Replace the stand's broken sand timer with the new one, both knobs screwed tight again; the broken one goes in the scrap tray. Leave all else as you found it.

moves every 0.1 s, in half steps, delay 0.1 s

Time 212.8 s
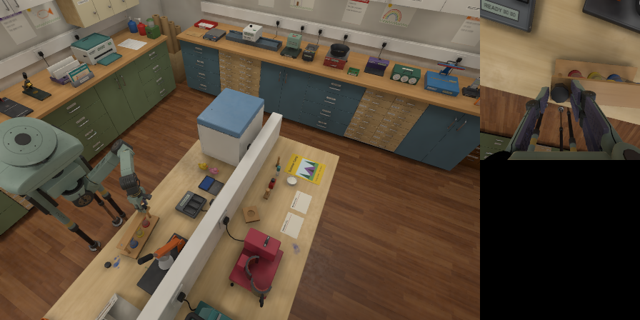C550 R365806418500600500490500400038e325770494

R500500500500392500500e500500500
R500500500500392500500e498496499
R500500500500392500500e500500500
R500500500500392500500e498498499
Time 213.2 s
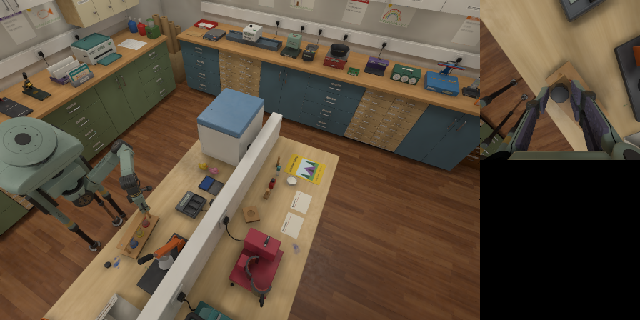C550 R365807418500600500564500423038e324770494

R500500500500394500500e500500500
R500500500500400500500e500500500
R500500500500438500500
R500500500500476500500
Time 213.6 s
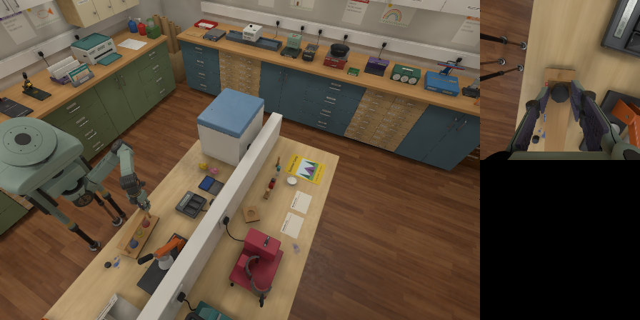C550 R365807417500600500599500485038e324770494

hold
R500500500500500500486
hold
hold
